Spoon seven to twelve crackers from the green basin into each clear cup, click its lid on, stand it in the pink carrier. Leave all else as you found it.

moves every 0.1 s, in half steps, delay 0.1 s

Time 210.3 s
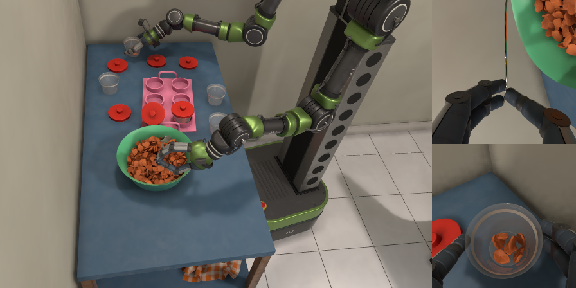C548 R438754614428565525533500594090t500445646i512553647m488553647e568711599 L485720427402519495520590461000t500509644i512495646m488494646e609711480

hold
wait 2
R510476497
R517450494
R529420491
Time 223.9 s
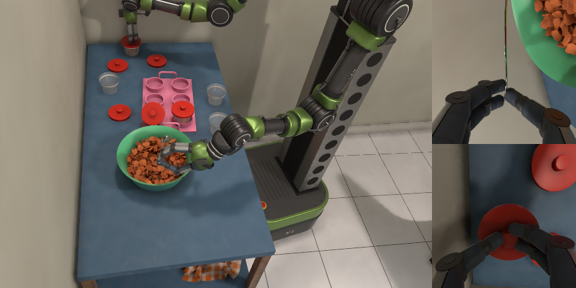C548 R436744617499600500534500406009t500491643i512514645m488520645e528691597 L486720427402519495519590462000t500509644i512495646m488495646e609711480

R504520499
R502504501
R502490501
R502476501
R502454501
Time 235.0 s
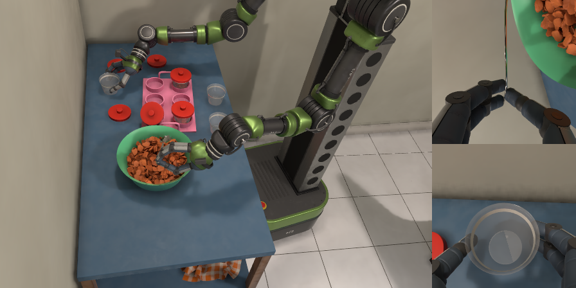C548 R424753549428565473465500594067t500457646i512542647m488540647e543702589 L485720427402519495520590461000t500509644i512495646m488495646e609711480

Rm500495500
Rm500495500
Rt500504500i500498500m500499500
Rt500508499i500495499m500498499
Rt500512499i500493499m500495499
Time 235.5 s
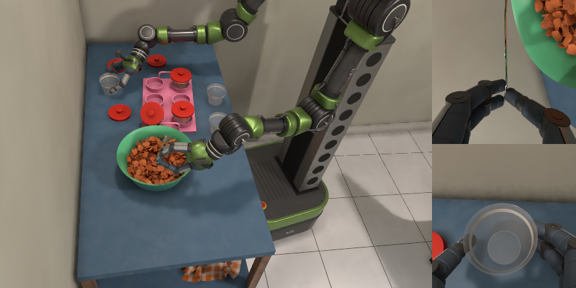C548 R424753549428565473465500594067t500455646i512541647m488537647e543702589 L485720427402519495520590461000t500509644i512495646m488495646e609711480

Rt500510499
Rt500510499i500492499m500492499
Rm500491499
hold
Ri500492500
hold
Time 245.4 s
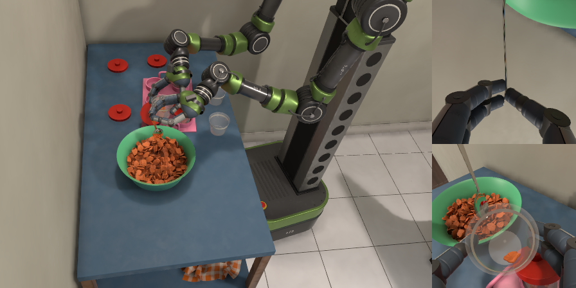C548 R481728494459556428413500550063t500458645i512540647m488537647e564709582 L477705457408517465538525411000t500509644i512495646m488495645e606711491

L504566499
L506546492498500499500
L505522495499500498500
R502498499
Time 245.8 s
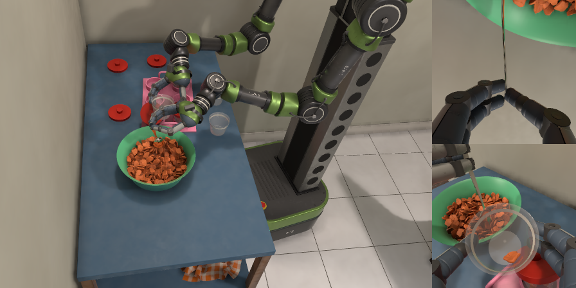C548 R481728494459556428413500550063t500458645i512540647m488537647e565710582 L477715458408517465538521410000t500509644i512495646m488495646e608711491

hold
hold
hold
hold
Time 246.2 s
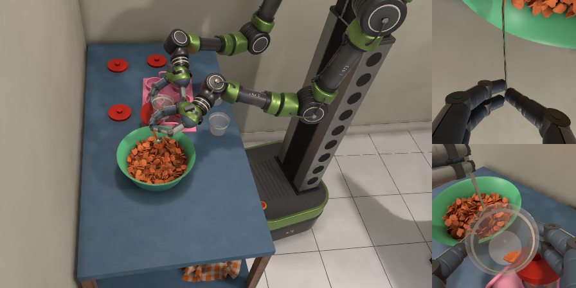C548 R481728494459556428413500550063t500458645i512540647m488537647e564710582 L477716457408517465538521410000t500509644i512495646m488495646e608711491

hold
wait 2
L509514485
L514526467
L524522442502498501500
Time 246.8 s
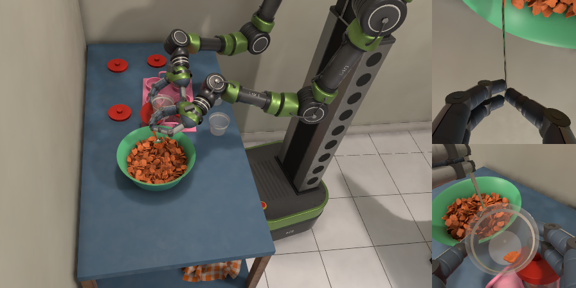C548 R481728494459556428413500550063t500458645i512540647m488537647e564710582 L477716457408517465538521410000t500509644i512495646m488495645e608712491

L530502424509498504500
L537476406525494510500
L542460392543494516500i500523488m500522486
L534468375555506519500
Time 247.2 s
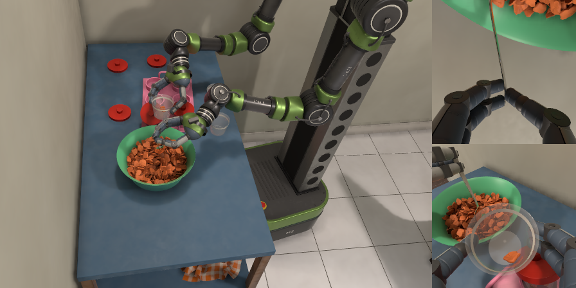C548 R481728494459556428413500550063t500458645i512540647m488537647e564710582 L482718446408518465539527412000t500508644i512494646m488496645e612712489

L519488365557522522500
L499512368551538522500
L485526378543546524500
L477534388539550523500
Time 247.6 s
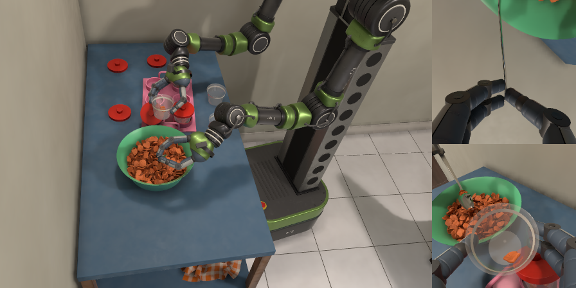C548 R481728494459556428413500550063t500458645i512540647m488537647e564710582 L485716425404516479526557422000t500509644i512494646m488495645e612712484

L470538394537550523500
L469538403535550522500
L479538433525540518500
L491538473514526513500
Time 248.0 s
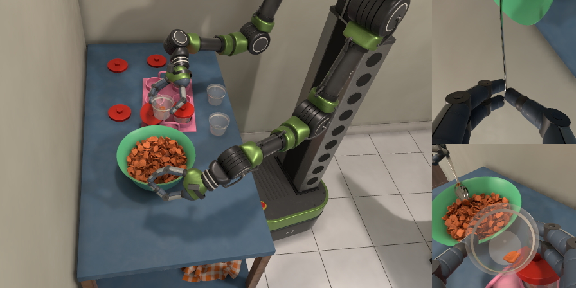C548 R481728494459556428413500550063t500458645i512540647m488537647e564710582 L481722407401504510496575433000t500509644i512495646m488495645e602708469

L505536519500514508500
L513530548491506504500
L516526560488502503500
L516526560494500502500
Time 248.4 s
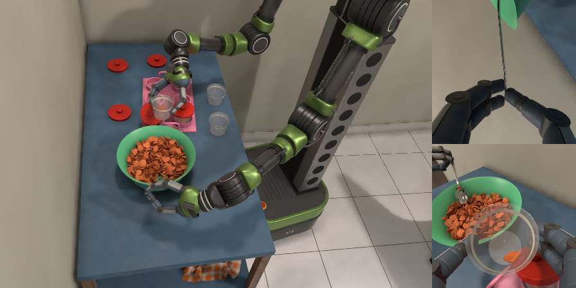C548 R481728494459556428413500550063t500458645i512540647m488537647e565710582 L480729405403497522483576438000t500508644i512494646m488495645e599705464

L514532554504500499500
L513534548512500497500
L510530539519500495500
L509524527525500493500i500523487
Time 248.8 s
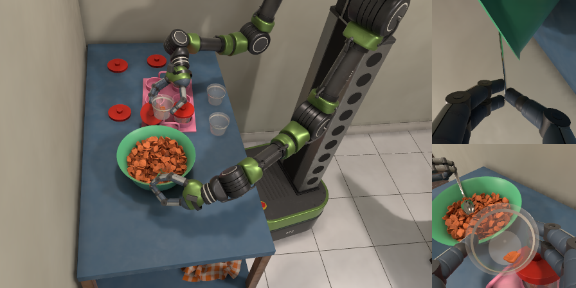C548 R481728494459556428413500550063t500458645i512540647m488537647e565710582 L482734415403497522484576438000t500509644i512494647m488496645e603708470

L505512513529500492500
L503504503530500490500
L498498494532502490500
L496498486536502488500
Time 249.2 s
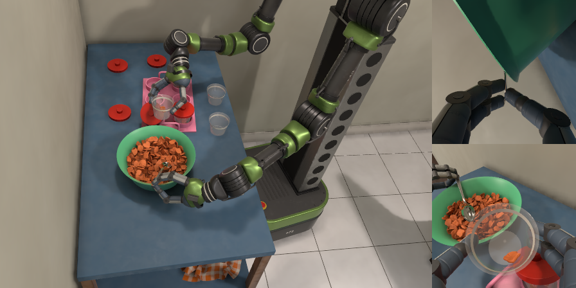C548 R481728494459556428413500550063t500458645i512540647m488537647e564710582 L483737418402498522487586450000t500509644i512494646m488495645e604708471

L495498483541502489500
L498496484543500489500
L507478494533494491500
L518456506519488493500
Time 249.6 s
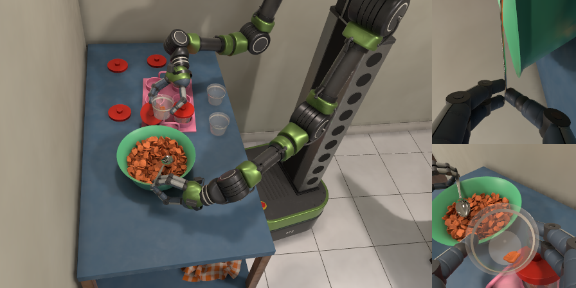C548 R481728494459556428413500550063t500458645i512540647m488537647e565710582 L482737415402499522493596474000t500509644i512495646m488495645e600706466

L532442527505478488500
L541440545497468480500
L541452553493466475500
L533466549492468475500
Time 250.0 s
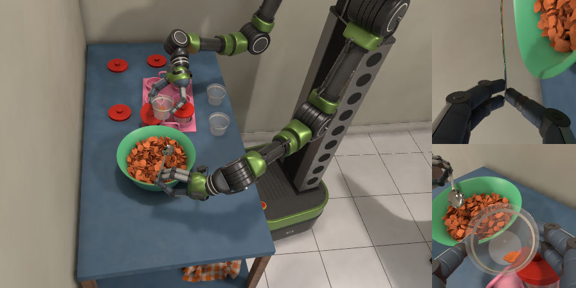C548 R481728494459556428413500550063t500458645i512540647m488537647e565710582 L487729419401507508505597478000t500509644i512495646m488495645e609711476

L521480532495478483500
hold
hold
hold
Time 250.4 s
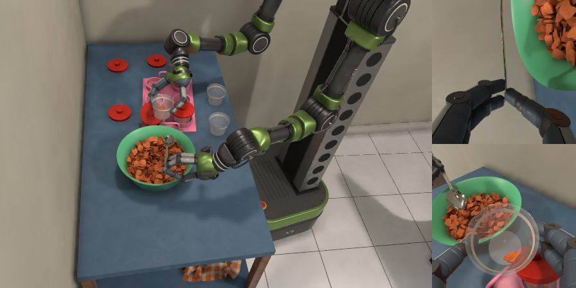C548 R481728494459556428413500550063t500458645i512540647m488537647e564710582 L490726424401516496517596476000t500509644i512495646m488495645e612712480

L502498501
hold
hold
L514482490486494502500
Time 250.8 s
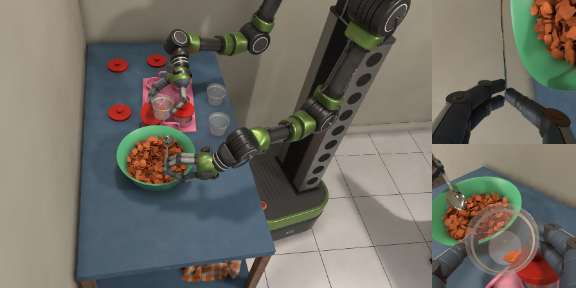C548 R481728494459556428413500550063t500458645i512540647m488537647e564710582 L490726424401516496517596476000t500509644i512495646m488495645e612712480

L528464480471486499500i500523486m500523487
L546438471451476500500
L558420468436470500500
L565414473423466499500
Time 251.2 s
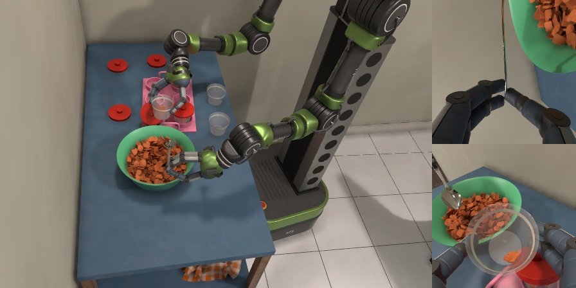C548 R481728494459556428413500550063t500458645i512540647m488537647e564710582 L494721421402516487519592465000t500509644i512495646m488495645e615712483

L567424479424464501500
L563480481446468508500
L557542481477474514500
L543592483504484515500
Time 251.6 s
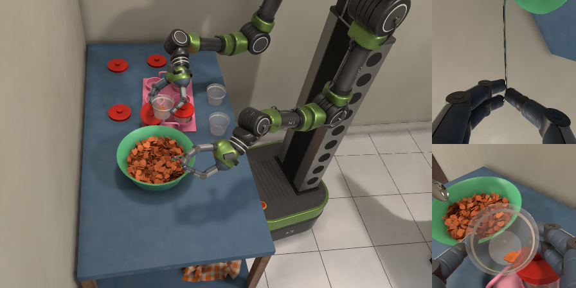C548 R481728494459556428413500550063t500458645i512540647m488537647e564710582 L505710416407506464529571436000t500509644i512495646m488495646e624713489

L527606491518492514500
L507586513512496507500
L492560533502498501500
L482538548491500496500
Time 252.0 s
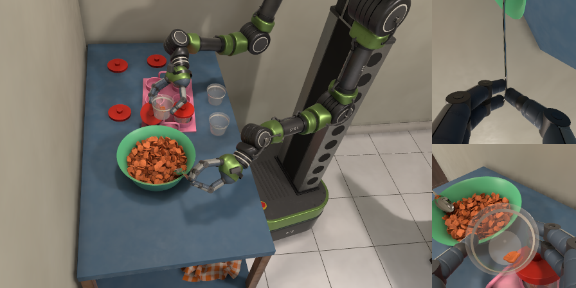C548 R481728494459556428413500550063t500458645i512540647m488537647e564709582 L510725414409500458528575441000t500509644i512495646m488495646e630713493

L479530553490500494500
L479530553495500497500
L482530548504500501500
L482532542512500505500
